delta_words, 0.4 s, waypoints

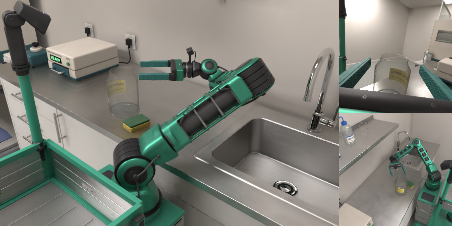R -112 490 1247, -100 0 -3, -3 0 100, 128. Camera 859, 0 49 87, 100 0 0

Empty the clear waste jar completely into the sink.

R left 9 down 1 near 2 cw 1
